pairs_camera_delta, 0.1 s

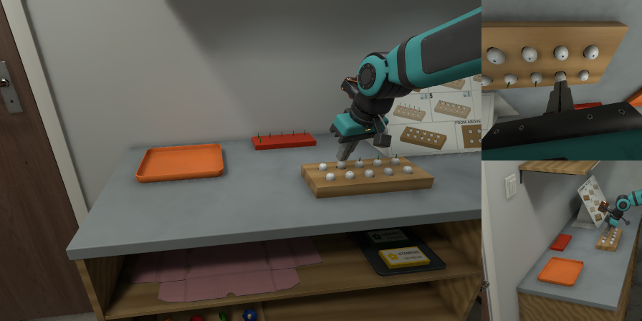R 253 -14 707, -11 66 74, -94 17 -29, 1. Camera 1155, -3 -90 -43

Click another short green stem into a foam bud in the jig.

position x=+0 y=+3 z=+1 rotation rx=+0.1 ry=+0.0 rz=+0.0 grip=-1
